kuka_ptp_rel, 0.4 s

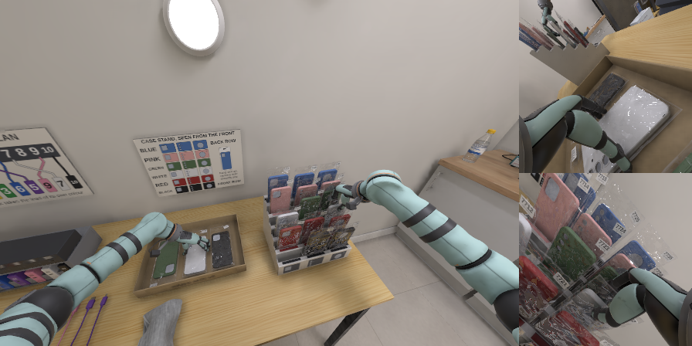R joints 47 48 -32 93 73 -77 42, 582 -219 221, 8 3 -100, 94 34 8, 8, tips 13 24 105, 21 45 106, 6 45 105. L joints 29 48 -31 69 114 -73 -53, 472 308 19, 1 -2 -100, -31 95 -2, 78, tips 12 8 103, 17 -83 106, 3 -83 105. Torso joints 326. Base. Head 6 32. Camera 108 9 674, 82 9 -57, 11 -99 -1

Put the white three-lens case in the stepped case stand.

R: PTP_REL {A1 0.06, A2 -0.08, A3 -0.03, A4 -0.20, A5 0.01, A6 0.05, A7 -0.12}
R: GRIP(20.1)
R: SET_thumb({thumb_x -0.2, thumb_y -6.4, thumb_z 0.3})
R: SET_index({index_x 0.0, index_y 7.4, index_z 0.0})
R: SET_middle({middle_x 0.1, middle_y 8.6, middle_z 0.0})
L: PTP_REL {A1 0.11, A2 -0.09, A3 -0.02, A4 -0.21, A5 0.02, A6 -0.06, A7 -0.05}
L: GRIP(63.8)
L: SET_thumb({thumb_x 0.5, thumb_y 3.3, thumb_z 1.3})
L: SET_index({index_x 0.0, index_y -5.6, index_z 1.4})
L: SET_middle({middle_x 0.0, middle_y -6.9, middle_z 0.0})
